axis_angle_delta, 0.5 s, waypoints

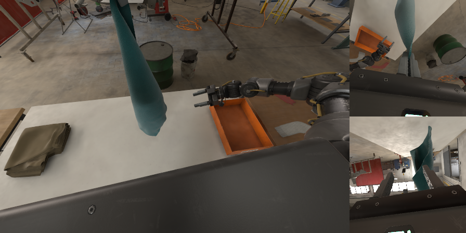R 530 -229 250, 21 88 -42, -98 20 -7, 70. L 518 30 696, 19 -18 -96, 91 39 11, 3. Base. Head -12 58. Camera 118 -15 779, 52 -11 -85, -21 -98 0

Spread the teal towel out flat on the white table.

right position: 2.0 5.1 -5.2; rotation: 0.99 -0.14 0.09 1.4
left position: 0.0 0.0 -1.9; rotation: -0.02 0.60 0.80 0.1; gripper: 0.0
base: 0.0 0.0 0.0
head: 0.1 0.0
